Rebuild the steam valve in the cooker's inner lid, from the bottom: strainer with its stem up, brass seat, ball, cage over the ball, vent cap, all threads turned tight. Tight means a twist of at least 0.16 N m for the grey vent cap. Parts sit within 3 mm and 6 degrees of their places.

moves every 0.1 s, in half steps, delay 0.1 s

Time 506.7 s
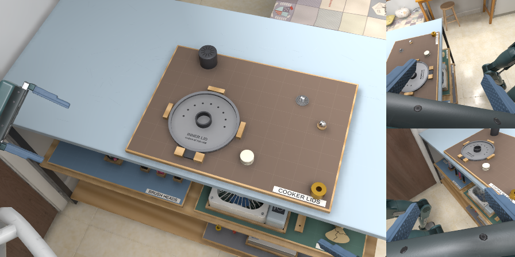C559 R528692289441552561572500570110e544707196 L414674353583550477454540421110e329696325

hold
B503501495
B512504483
B524507467
B535510453
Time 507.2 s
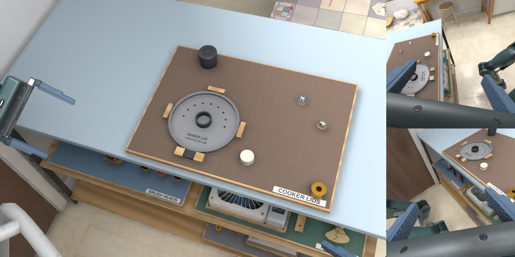C559 R529692288442552563573500568110e543707196 L416673355583550476453540422110e331696329

B543512442
B548513435
B550513432
B548513434
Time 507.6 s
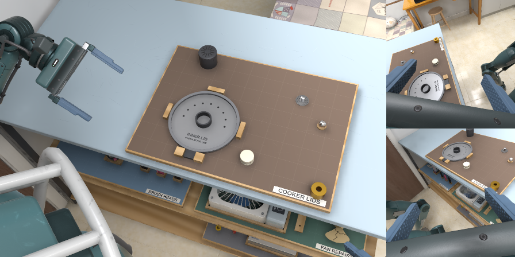C559 R538692290455552573585500552110e536707196 L441674377577550460438540432110e349696363

B544512440
B537510450
B526507463
B515505478
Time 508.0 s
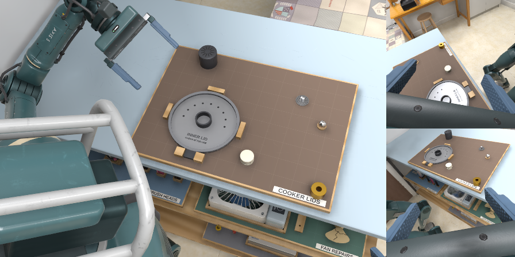C559 R547692290469552579593500537110e528707198 L467674393568550447427540444110e375696396

hold
hold
hold
hold
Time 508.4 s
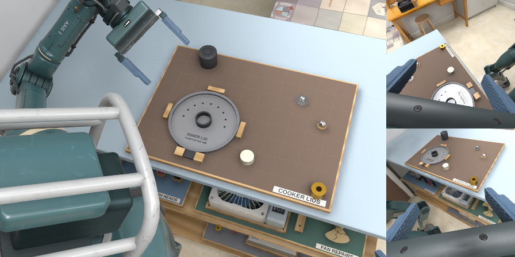C559 R548692289470552580594500535110e526707198 L470673394567550445426540446110e381696402

hold
hold
hold
L520508502497494508460
L542518505492486517460
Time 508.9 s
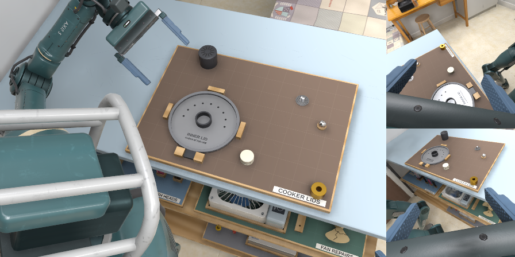C559 R548692289470552580594500535110e526707198 L470673394567550445426540446110e381696402

L565526510486478529460
L583534512484470536460
L595540515482464536467
L599542516482462534500
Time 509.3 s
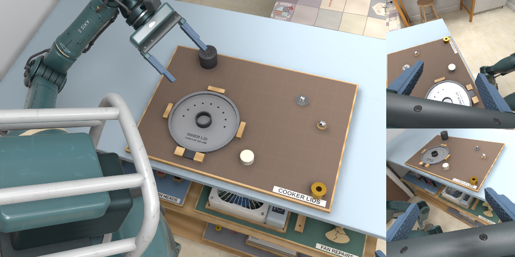C559 R548692289471552580594500535110e526707198 L481678396565557450429523434088e392694406

L601544516484460532500
L603544518484456530500
L600546520485454528500
L600548520485452524500
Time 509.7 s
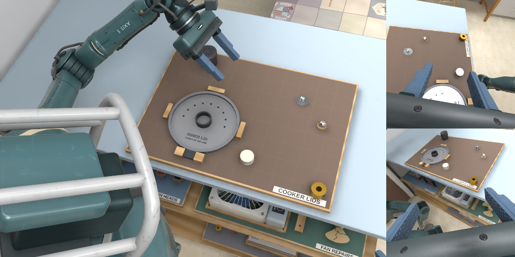C559 R548692289471552580594500535110e526707198 L505689400562568461452493413059e410692408

L598548520488452517500
L600550522488452513500
L598552524489452507500
L596556526494452501500
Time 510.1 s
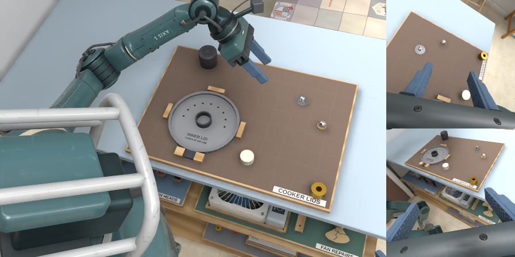C559 R548692289471552580594500535110e526707198 L527699405562574475488478403059e426691406

L591560529501452494500
L585566532507452489500
L572578535518456482500
L556586535529460479500
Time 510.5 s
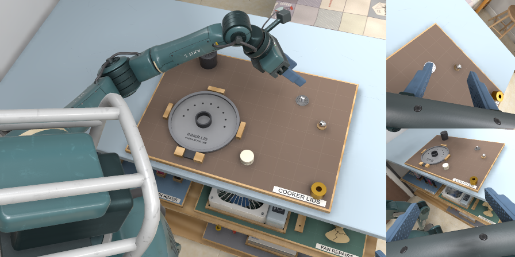C559 R548692289471552580594500535110e526707198 L547713412569572499522477405059e438694400

L533590530534470482500
L516590520534480486500
L505574511523488493500
L500552504510496497500
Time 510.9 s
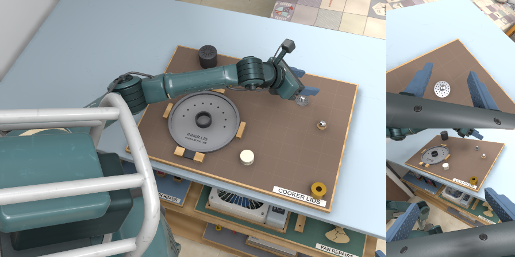C559 R548692289470552580594500535110e526707198 L556732418574560531542496409059e440705394

L500530502
L500512500
hold
hold
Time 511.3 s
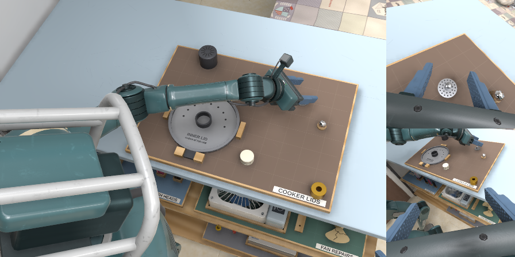C559 R548692289470552580594500535110e526707198 L556739419574557535543500410059e440709392

hold
L493518493500500500460
L487532488500500500460
L491526493500500500460
L498506498500500500460
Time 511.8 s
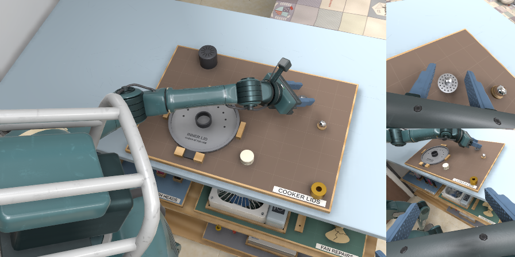C559 R548692289470552580594500535110e526707198 L554743418574557535543500410046e439711391

L500500500500500500463
hold
hold
hold
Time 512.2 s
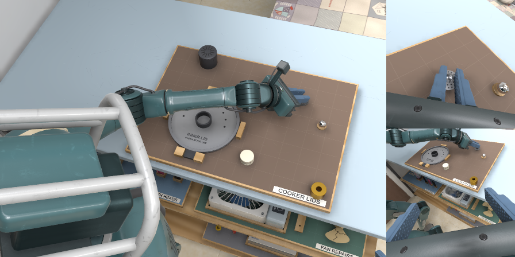C559 R548692289470552580594500535110e526707198 L554744417574557535543500410012e438712391

L500478500
L494456499
L474438495
L451434492500504500500
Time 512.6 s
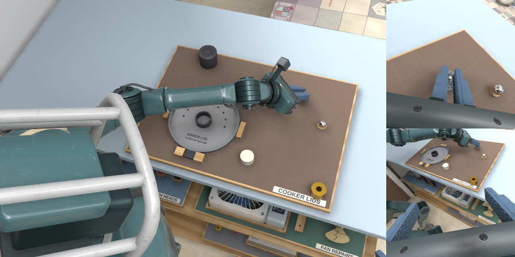C559 R548692289470552580594500535110e526707198 L554741417574557535543500410011e438710392

L429446487500506500500
L413464484500508500500
L408478481500508500500
L404486480500508502500
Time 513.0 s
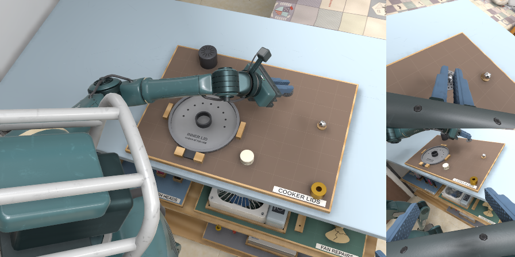C559 R548692289470552580594500535110e526707198 L539727414575557533540500408010e423709399

L404496480500508502500
L404500480500508500500
L402502480500508500500
L402504480498510500500
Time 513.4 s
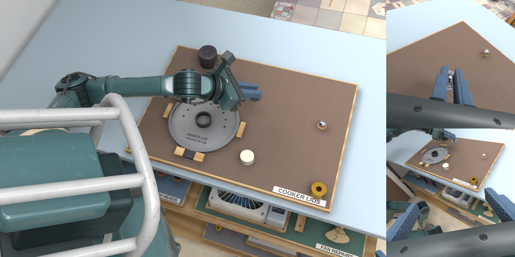C559 R548692289470552580594500535110e526707198 L518725410577557529535501406010e402708402

L402508480498510502500
L404512480500508502500e397452490
L410522481500506500500e403446484
L423532485500506500500e416454480
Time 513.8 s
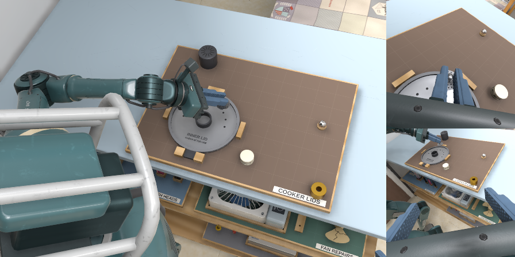C559 R548692289470552580594500535110e526707198 L496727405578557524529500404010e379700400

L451536490498506500500
L480534496
L496524500
L500512500
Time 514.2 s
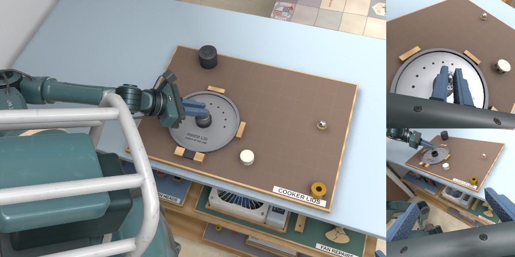C559 R548692289470552580594500535110e526707198 L485734403579557520525500403010e367694396

hold
hold
hold
L500502502
L500506504
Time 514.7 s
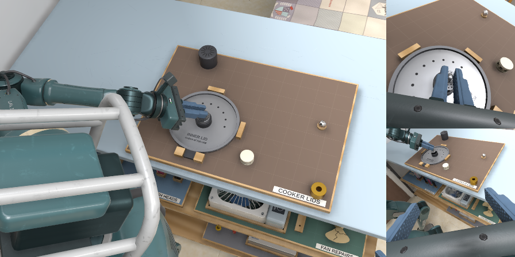C559 R548692289470552580594500535110e526707198 L485735403579557520525500403010e367695396

L500510504
L498510504
L498512502
L500512500
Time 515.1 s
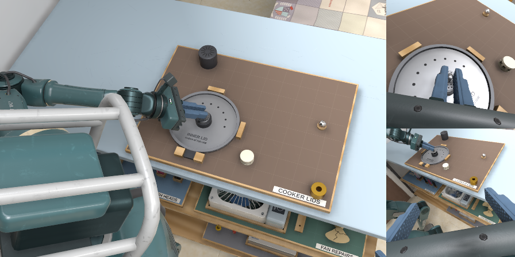C559 R548692289470552580594500535110e526707198 L485737404579557520525500403010e367695396

L500512500
L500510500
L500510500
L500512500
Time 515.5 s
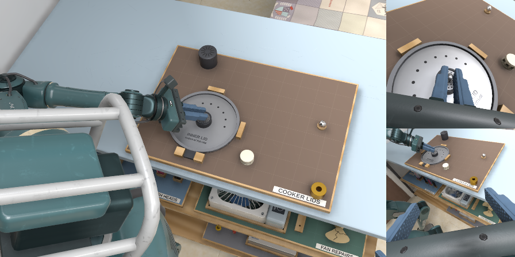C559 R548692289470552580594500535110e526707198 L485740404579557520525500403010e367696395

L500512500
L500510500
L500510500
L500510500
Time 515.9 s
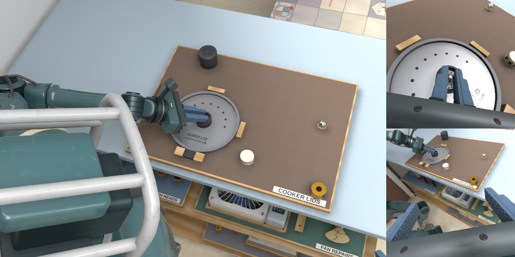C559 R548692289470552580594500535110e526707198 L485742404579557520525500403010e367697395

L500506500
hold
hold
L500504500500500500510
L500504500500500500504
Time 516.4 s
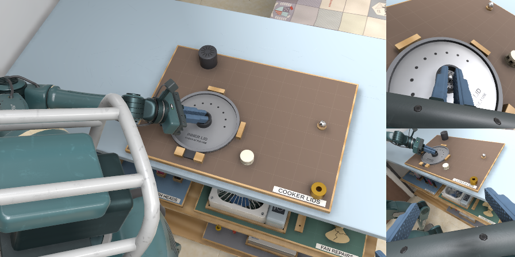C559 R548692289470552580594500535110e526707198 L485743404580557521525500403010e367698395

hold
hold
L500496500
L500484502
L500476502
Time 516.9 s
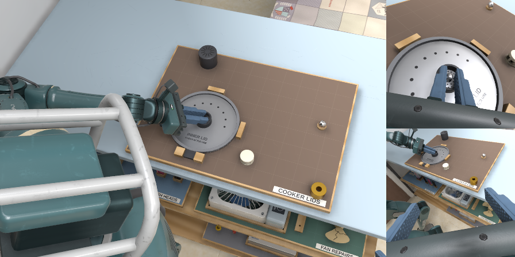C559 R548692289470552580594500535110e526707198 L485743403579557521525500403014e367698395

L500484500
hold
hold
L504480497500500500540
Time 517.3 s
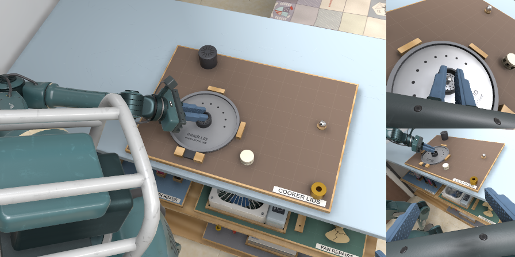C559 R548692289470552580594500535110e526707198 L485740404579557521525500403014e367697395

L511462491500502500540
L533462474500506502540
L560470453500510500540e560532517
L576478441500512500540
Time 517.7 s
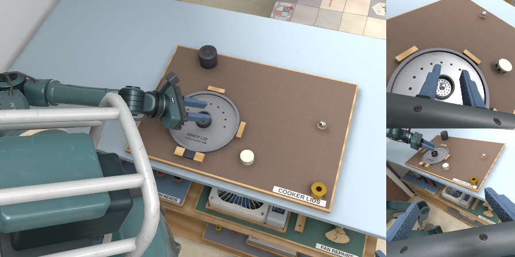C559 R548692289471552580594500535110e526707198 L488734401580557519523500403037e370697397

L576486439500512500538
L578492437500514500500
L578496439500514500500
L578498439500514500500e593528499
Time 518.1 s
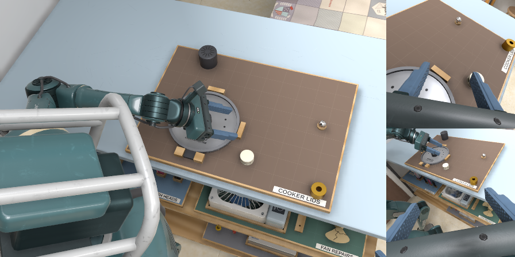C559 R548692289471552580594500535110e526707198 L506730387581558511513500401073e389708399

L578498439500514500500e593520495
L578498439500514500500e592518489
L578500437500514500500e591516483
L576504437500514500500e587512478
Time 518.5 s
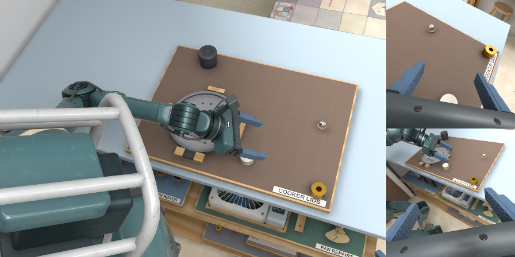C559 R548692289471552580594500535110e526707198 L522730376582558503504500400084e410713398

L576506437500514500500e586506474
L578506439500514500500e584502472
L576510439500514500500e580500467
L574518440500512500500e573502462
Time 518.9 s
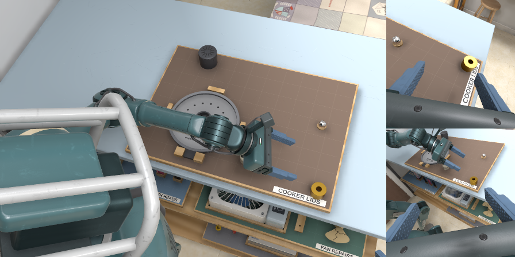C559 R548692289471552580594500535110e526707198 L541731360581558493492500400084e429715393

L567526448500510500500e563502461
L542532467500508500500
L520532484
L505522495
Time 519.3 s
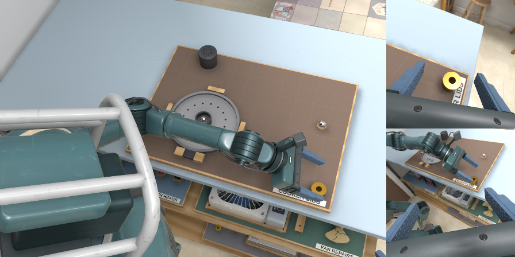C559 R548692289470552580594500535110e526707198 L555737349580559487483500401084e443715385

L500510498
hold
hold
hold
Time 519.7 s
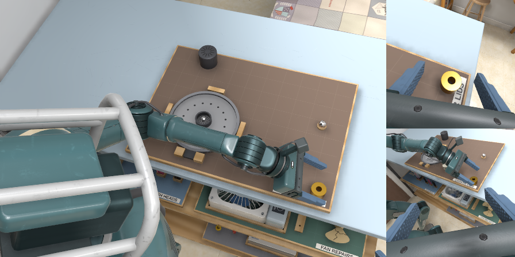C559 R548692289470552580594500535110e526707198 L556740349580558486483500401084e443716384

L498514496500500500460
L497524492500500500460
L497516494500500500460
L498504498500500500460
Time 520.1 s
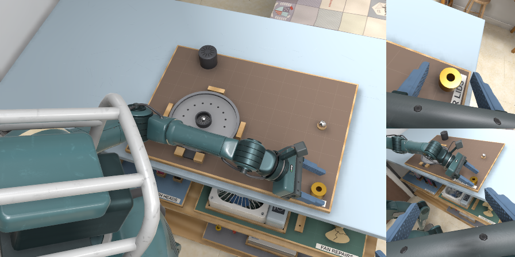C559 R548692289470552580594500535110e526707198 L556743347580559486483500401066e442718383

L500500500500500500460
L500500500500500500460
L500500500500500500460
L500500500500500500465
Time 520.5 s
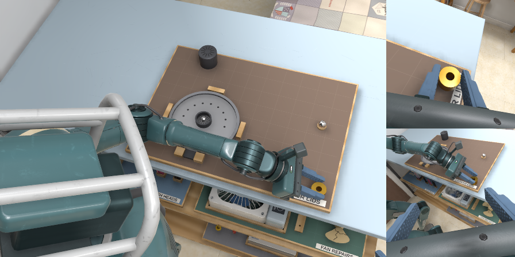C559 R548692289470552580594500535110e526707198 L556743347580559487483500401034e442718383

hold
hold
L498476502
L493452505
L475438523500496498500
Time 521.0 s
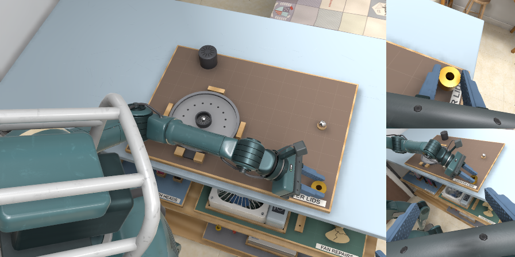C559 R548692289470552580594500535110e526707198 L555741347580559487483500401034e442718383

L451440540500490500500
L433452556500486500500
L424468561500486500500e428490544
L419482567498486500500e417490540
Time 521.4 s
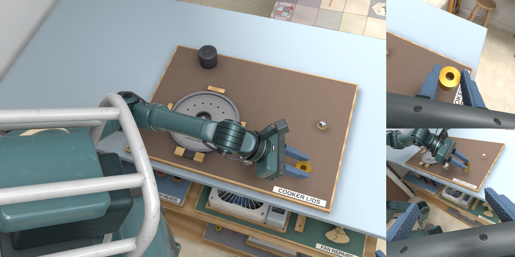C559 R548692289470552580594500535110e526707198 L546729355581558492490500401034e435715390

L419488567498486500500e413492534
L419494567500484500500e410492527
L419496567500484500500
L419498567500484500500
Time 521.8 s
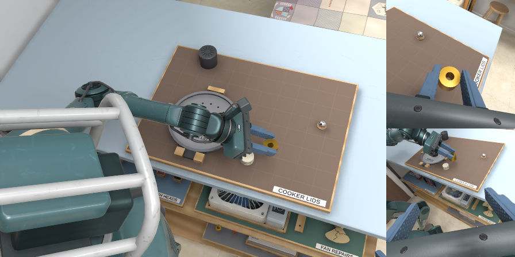C559 R548692289470552580594500535110e526708198 L525726372581558502503500400034e416713398

L419502567500484500500
L417504567500484500500
L417506567500486500500e401458504
L419508567500486500500
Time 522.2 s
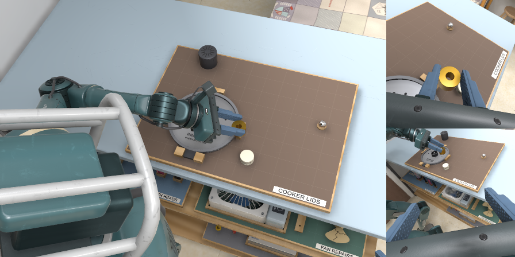C559 R548692289470552580594500535110e526707198 L506726386581558512515500401034e394709400

L422510565500484500500
L424518561500484500500
L431528556500488500500
L458534535500492500500
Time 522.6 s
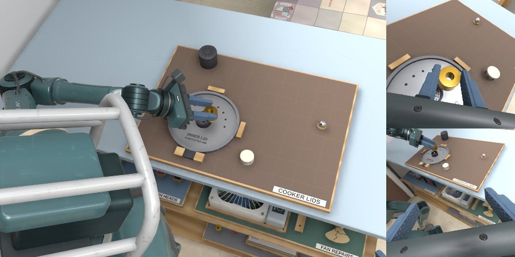C559 R548692289470552580594500535110e526707198 L489729400579558521526500403034e373698398

L482534516
L496524503
L500512500
hold
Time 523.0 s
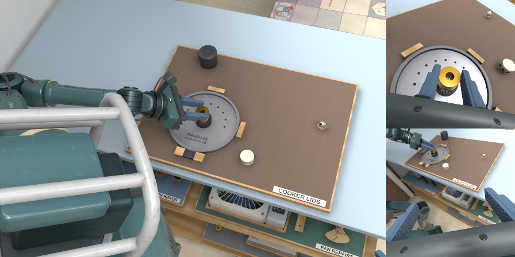C559 R548692289470552580594500535110e526707198 L485735404578558523528500404034e367696396

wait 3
L500502500
L500506498
L500508498
L500510500
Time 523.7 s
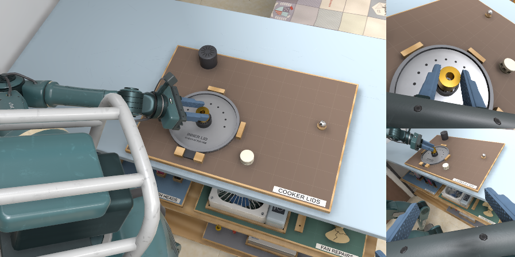C559 R548692289470552580594500535110e526707198 L485736403578558523528500404034e367696395

L500510500
L500510500
L500510500
L498510500
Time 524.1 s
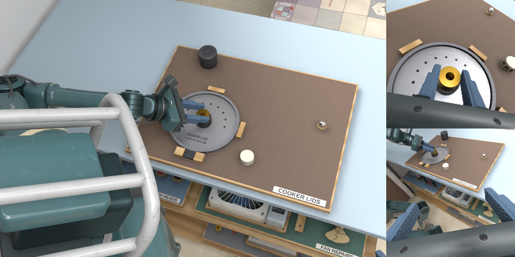C559 R548692289470552580594500535110e526707198 L485739403578558523528500404034e367698395

L498510500
L500510500
hold
hold
